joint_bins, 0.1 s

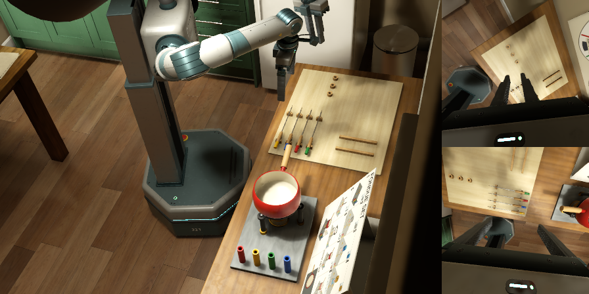R joints -25 131 36 106 130 -87 50, 494 -371 301, -7 2 -100, -26 -97 -1, 128. L joints 116 7 -95 83 -71 82 125, 615 -91 270, 15 -13 -98, 75 -63 20, 30. Torso joints 622. Base. Camera 519 -1809 1588, -14 66 -74, 99 6 -13

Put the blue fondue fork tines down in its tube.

127 126 124 129 130 133 138 175 128 128 128 128 128 128 128 60 128 128 128 128
